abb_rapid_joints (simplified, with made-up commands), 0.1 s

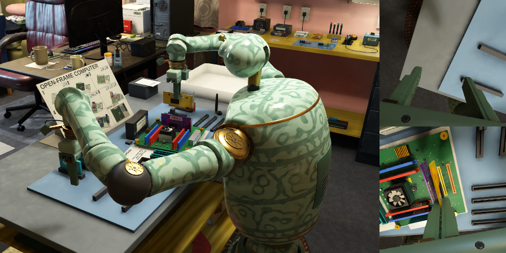R joints 134 43 -107 100 -103 110 -169, 508 -217 1001, 0 1 -100, 13 -99 -1, 0. L joints 134 76 -99 106 -128 135 -10, 442 421 1003, 0 0 -100, 17 -99 0, 63. Torso joints 197. Base. Camera -240 1085 1595, 42 -80 -44, -88 -47 2
T_ROB_R: MoveAbsJ [134.4,43.1,-106.8,99.9,-103.3,110.3,-169.3], v10, fine, tool0;
T_ROB_R: g_MoveTo 0.5;
T_ROB_L: MoveAbsJ [133.5,76.0,-99.4,105.8,-128.2,134.9,-9.9], v10, fine, tool0;
T_ROB_L: g_MoveTo 63.3;
Set_torso [197.1];
Set_base [0.0,0.0,0.0];

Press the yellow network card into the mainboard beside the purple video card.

T_ROB_R: MoveAbsJ [130.0,44.3,-107.0,103.1,-105.1,105.3,-167.1], v200, fine, tool0;
T_ROB_R: g_MoveTo 0.0;
T_ROB_L: MoveAbsJ [133.5,75.9,-99.4,105.8,-128.2,134.9,-9.8], v10, fine, tool0;
Set_base [0.0,0.1,0.0];
